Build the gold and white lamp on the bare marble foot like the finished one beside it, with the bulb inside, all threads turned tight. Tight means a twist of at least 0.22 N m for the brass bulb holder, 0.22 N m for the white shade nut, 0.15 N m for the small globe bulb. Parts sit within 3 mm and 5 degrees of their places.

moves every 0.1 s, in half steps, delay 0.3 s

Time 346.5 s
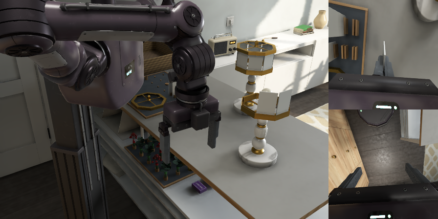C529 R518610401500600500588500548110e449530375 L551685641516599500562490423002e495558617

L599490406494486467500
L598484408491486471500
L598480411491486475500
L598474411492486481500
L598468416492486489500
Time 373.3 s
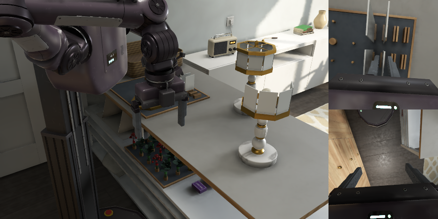C529 R501610425500600500588500548110e432529399 L522694676528594519557500418020e443589638

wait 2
L497496499
L497482499
L499464498
L504452491
L514446479e491486500
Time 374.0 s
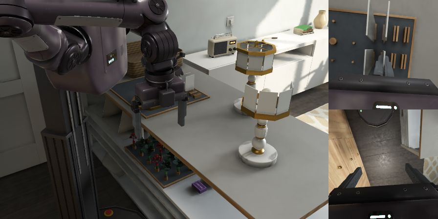C529 R501610425500600500588500548110e432529399 L522693676528594519557500418002e443589638

L538444457499508498500e504492503
L561448433500516500500e521490509
L575448416499522503500e540488515
L579448410499528503500e551490515
L582446408499532503500e565490515
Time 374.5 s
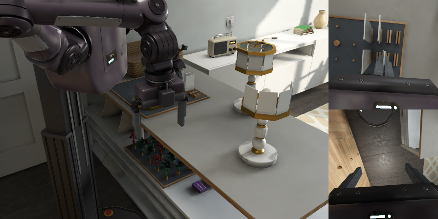C529 R501610425500600500588500548110e432529399 L526681671529594518555500416002e441585639

L579446407497534504500e571488514
L577444406497538504500e576486511
L577442406496540502500e581484506
L577438406496542502500e585480502
L573434408498544501500
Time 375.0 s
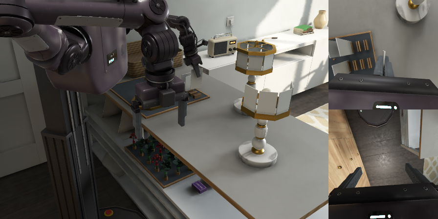C529 R501610425500600500588500548110e432529399 L549667647530595510530500405002e456582643

L569430408498544501500
L566428408498546501500
L565426406497546499500
L561428403496544497500
L561436399498544496500
